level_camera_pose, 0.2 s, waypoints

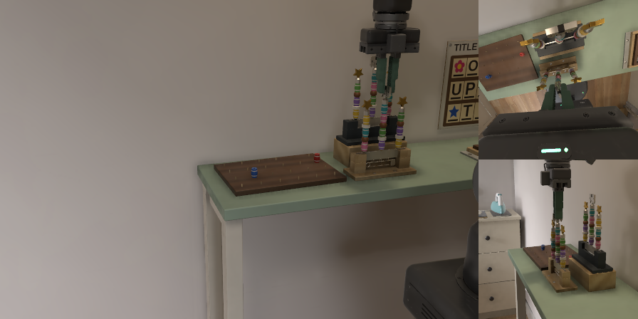R 308 227 1118, 0 100 0, 99 0 13, 11. Camera 1262, 0 33 95, 100 1 0
R577557529500600500599500513011

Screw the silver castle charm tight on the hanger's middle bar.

R577557529500600500599500513000
